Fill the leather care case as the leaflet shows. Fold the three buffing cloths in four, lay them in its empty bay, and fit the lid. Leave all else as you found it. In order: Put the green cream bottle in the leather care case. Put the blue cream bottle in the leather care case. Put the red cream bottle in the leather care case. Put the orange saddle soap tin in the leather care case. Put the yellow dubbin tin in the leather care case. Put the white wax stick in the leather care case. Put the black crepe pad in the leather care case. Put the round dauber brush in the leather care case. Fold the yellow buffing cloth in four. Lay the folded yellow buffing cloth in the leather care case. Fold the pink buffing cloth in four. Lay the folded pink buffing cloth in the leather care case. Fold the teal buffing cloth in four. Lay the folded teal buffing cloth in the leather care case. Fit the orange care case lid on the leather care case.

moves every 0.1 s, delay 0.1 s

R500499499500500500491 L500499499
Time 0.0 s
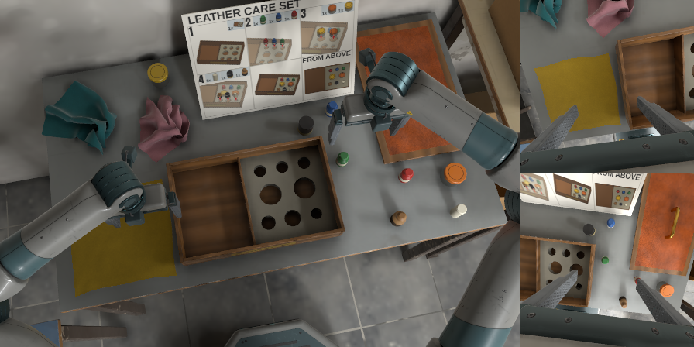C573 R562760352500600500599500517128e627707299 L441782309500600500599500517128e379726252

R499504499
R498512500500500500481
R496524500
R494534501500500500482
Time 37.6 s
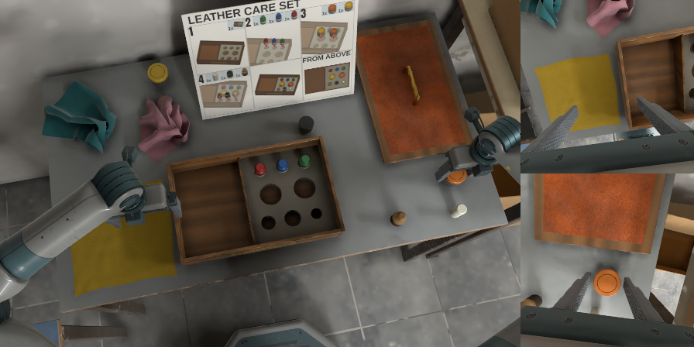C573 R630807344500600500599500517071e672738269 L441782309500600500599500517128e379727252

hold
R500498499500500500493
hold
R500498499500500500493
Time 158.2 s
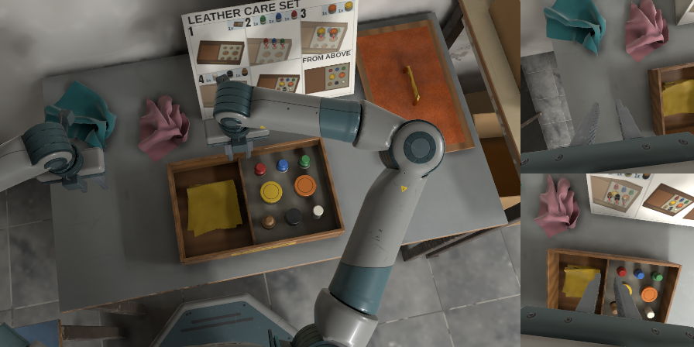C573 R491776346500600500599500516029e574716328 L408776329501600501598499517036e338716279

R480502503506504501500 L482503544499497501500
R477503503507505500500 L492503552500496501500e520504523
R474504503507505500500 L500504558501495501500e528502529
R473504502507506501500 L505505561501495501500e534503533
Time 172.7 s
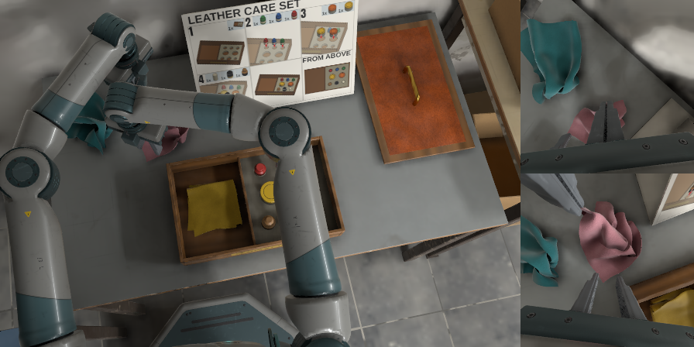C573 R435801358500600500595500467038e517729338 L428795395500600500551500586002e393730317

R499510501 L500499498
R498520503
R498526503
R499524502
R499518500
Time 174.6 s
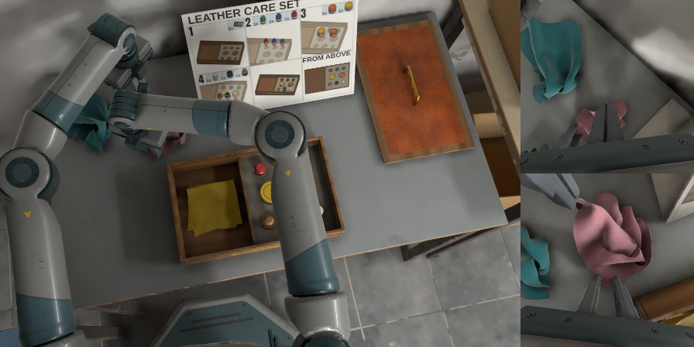C573 R434812359500600500595500467025e516736339 L428795394500600500551500586002e393730316

hold
R501502499500500500494
hold
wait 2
R501502499500500500495
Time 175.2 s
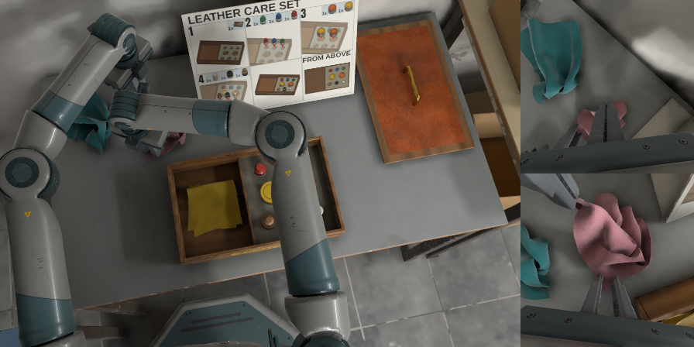C573 R434812360500600500595500467020e516736339 L428795394500600500551500586002e393730316

hold
hold
hold
R500502499500500500492
R500502499500500500492
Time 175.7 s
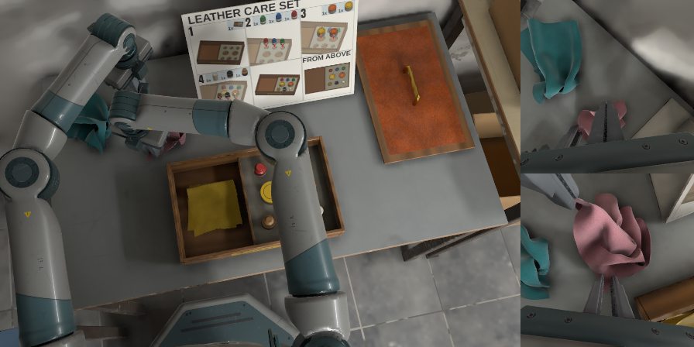C573 R434812360500600501595500467005e516736339 L428795394500600500551500586002e393730316

R500502499500500500495
hold
hold
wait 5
R501502499500500500514
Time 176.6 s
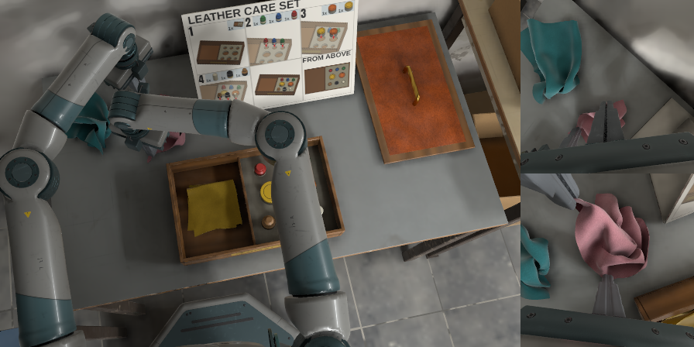C573 R434812360500600501595500467000e516736339 L428795394500600500551500586002e393730316

hold
hold
hold
R501502499500500500508
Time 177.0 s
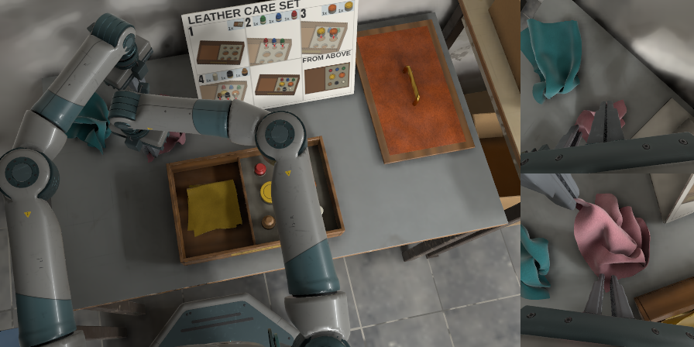C573 R434812360500600501595500467014e516736339 L428795394500600500551500586002e393730316

hold
hold
hold
R501502499500500500508
hold
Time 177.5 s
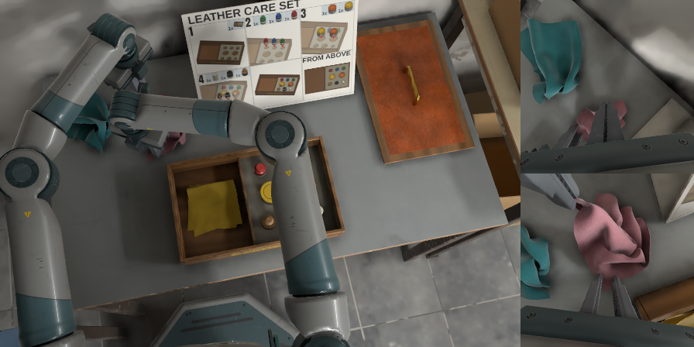C573 R434812360500600501595500467029e516736339 L428795394500600500551500586002e393730316

hold
hold
R501502499500500500508
hold
hold
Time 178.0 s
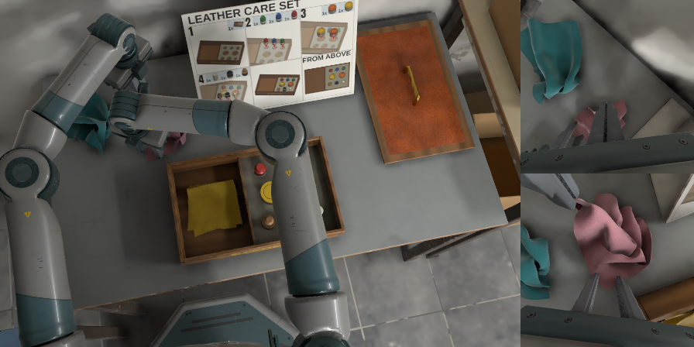C573 R434812360500600501595500467037e516736339 L428795394500600500551500586002e393730316

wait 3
R501494499
R501487499
R500483498500495500500
R500484498500490500500
R500489497500485500500
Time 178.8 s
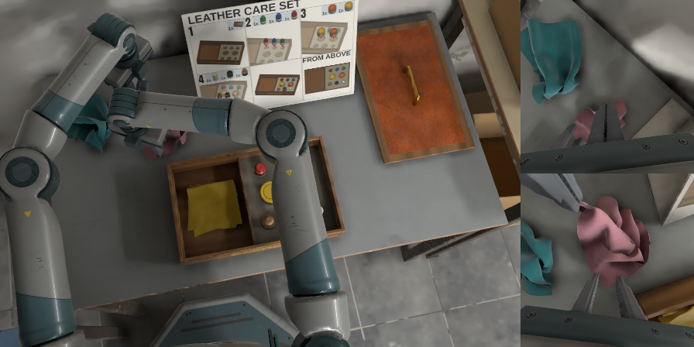C573 R434808359500600500596500472037e516734338 L428795394500600500551500586002e393730316

R500493498500483500500
R500495498500483500500
R500495498500483500500
R500496498500483500500
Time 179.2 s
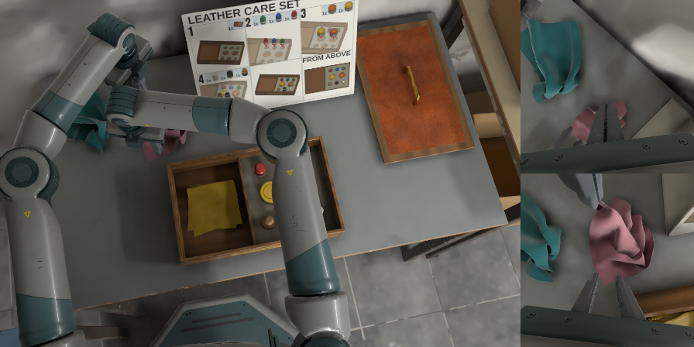C573 R434806359500600500600500491037e517733338 L428795394500600500551500586002e393730316

R500496498500482500500
R500496498500482500500
R500495498500483500500
R500495498500484500500
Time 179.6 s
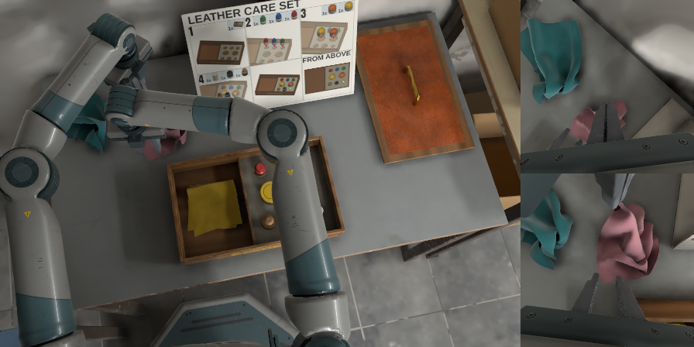C573 R434805359500600500599500512037e517733338 L428795394500600500551500586002e393730316

R500496498500485500500
R500497498500488500500
R500497498500491500500
hold
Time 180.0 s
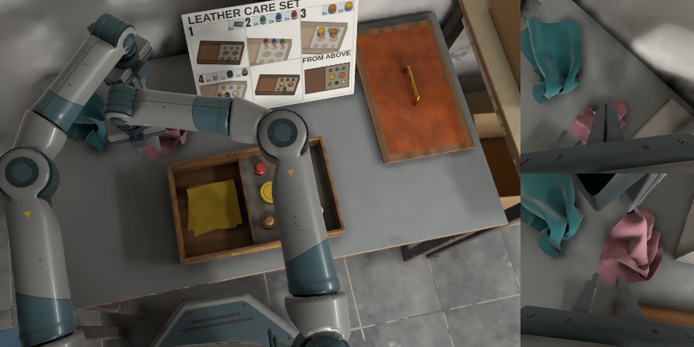C573 R434804358500600500596500527037e516733338 L428795394500600500551500586002e393730316

hold
R501499499
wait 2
R503505499500496500500
R504511499500493500500
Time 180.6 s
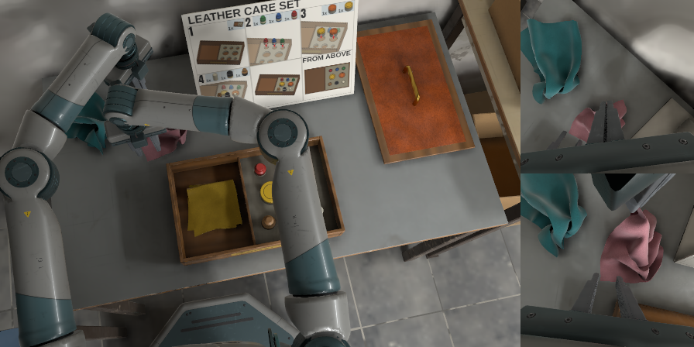C573 R434804358500600500596500529037e517733338 L428795394500600500551500586002e393730316

R505516499500492500500e502510502
R504517500500494500500e502508501
R502515500e499509501
R501512499
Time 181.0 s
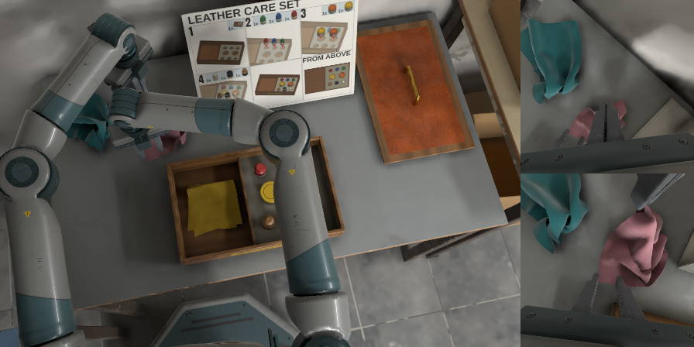C573 R435809358500600500593500536037e518736339 L428795394500600500551500586002e393730316

R500508499
R500506499
hold
R501502499500500500497
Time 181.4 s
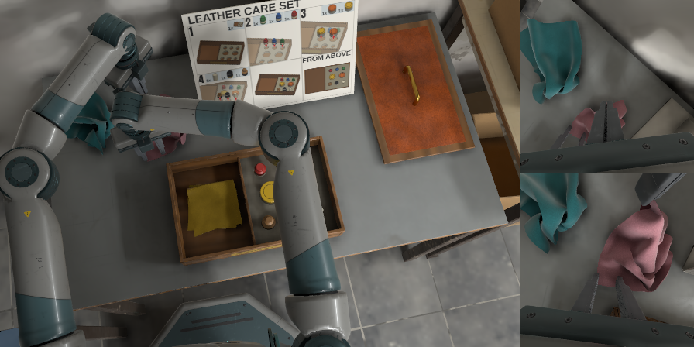C573 R435812358500600500593500537037e518738339 L428795394500600500551500586002e393730316

R501502499500500500496
hold
R500502499500500500503
hold
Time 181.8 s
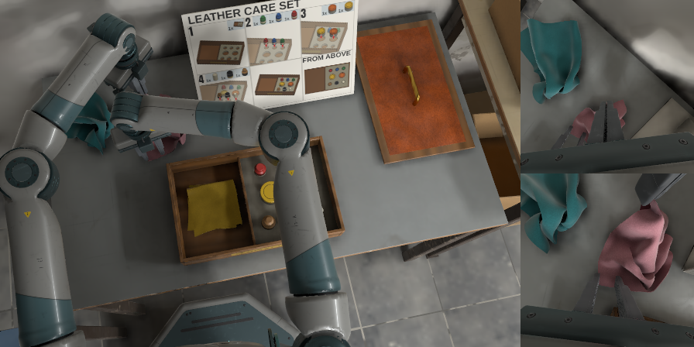C573 R435812358500600500593500537033e518738339 L428795394500600500551500586002e393730316

hold
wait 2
R501502499500500500493
hold
hold
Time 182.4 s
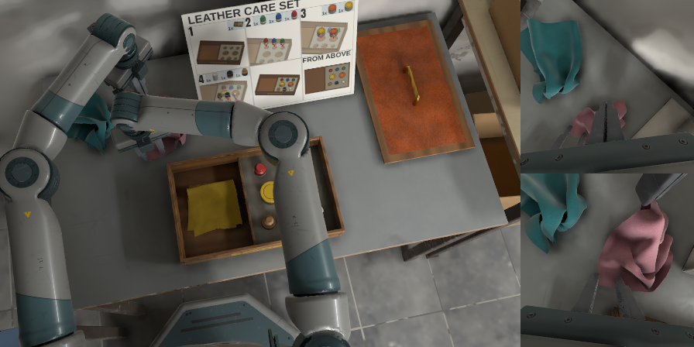C573 R435812358500600500593500537030e517738339 L428795394500600500551500586002e393730317

hold
R501502499500500500495
hold
hold
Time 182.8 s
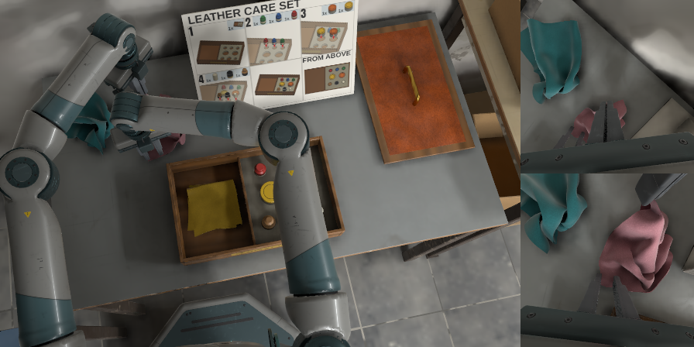C573 R435812358500600500593500537025e518738339 L428795394500600500551500586002e393730316

hold
R500502499500500500495
hold
hold
hold
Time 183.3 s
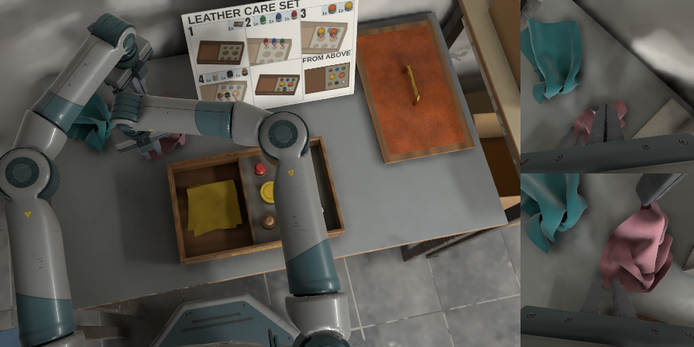C573 R435812358500600500593500537021e517738339 L428795394500600500551500586002e393730317

R501502499500500500494
hold
hold
hold
R501502499500500500493
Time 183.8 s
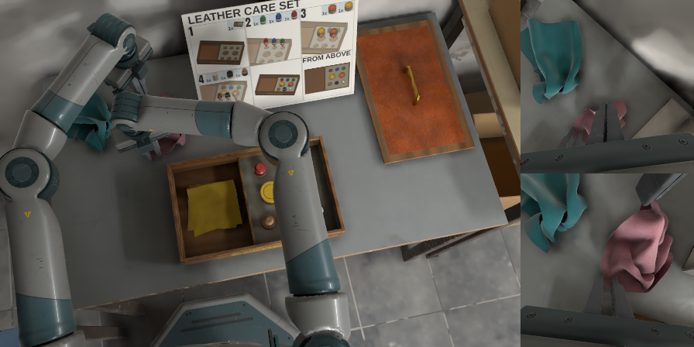C573 R435812358500600500593500537015e517738339 L428795394500600500551500586002e393730316

R501502499500500500493
R500502499500500500495
hold
hold
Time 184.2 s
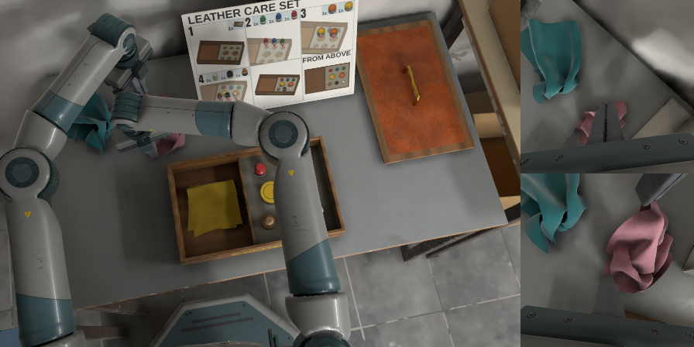C573 R435812358500600500593500537000e517738339 L428795394500600500551500586002e393730316

hold
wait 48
R501502499500500500514
hold
hold
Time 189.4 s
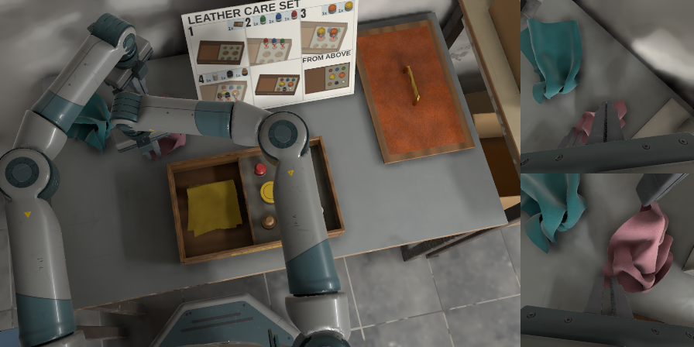C573 R435812358500600500593500537014e517738339 L428795394500600500551500586002e393730316

hold
R501502499500500500508
hold
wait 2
R501502499500501500509
